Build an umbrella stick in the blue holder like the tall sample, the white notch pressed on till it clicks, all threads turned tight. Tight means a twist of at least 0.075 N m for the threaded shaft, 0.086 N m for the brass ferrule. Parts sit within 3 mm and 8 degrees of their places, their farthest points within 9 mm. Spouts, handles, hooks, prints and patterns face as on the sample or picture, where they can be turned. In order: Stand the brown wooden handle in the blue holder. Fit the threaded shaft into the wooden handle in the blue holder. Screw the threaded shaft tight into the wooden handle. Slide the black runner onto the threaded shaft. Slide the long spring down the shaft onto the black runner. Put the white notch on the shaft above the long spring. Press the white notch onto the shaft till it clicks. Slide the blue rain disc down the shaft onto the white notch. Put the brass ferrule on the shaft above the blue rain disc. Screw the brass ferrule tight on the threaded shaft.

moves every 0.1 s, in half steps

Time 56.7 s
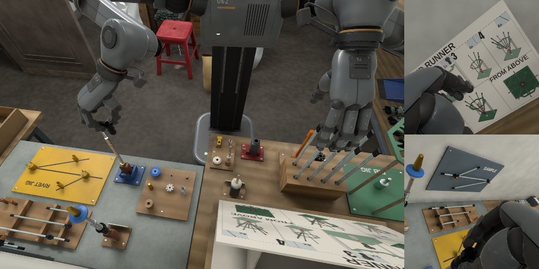C554 R433611340498600500412498453018t517530623i525564624m506564624r487542556e410565430 L558587319499600500508500600096t517513622i529394623m506393625r482393621e630581384

R448474503500506502500
R472494502
hold
R500502500
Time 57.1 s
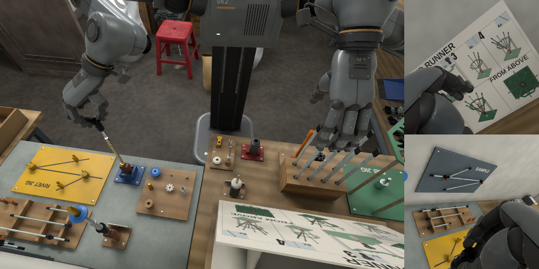C554 R428610340497600500411497455018t517530623i525564624m506564624r487542556e409564433 L558587319499600500508500600096t517513622i529394623m506393625r482393621e630581384

hold
hold
hold
R500502502
R500506502500500502500
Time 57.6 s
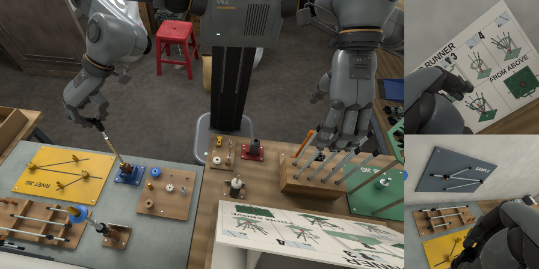C554 R428610341497600500411497455018t517530623i525564624m506564624r487542556e409564434 L558587319499600500508500600096t517513622i529394623m506393625r482393621e630581384

R500510502
R500512502500500504500
R498512502500500504500
R498512502500500504500
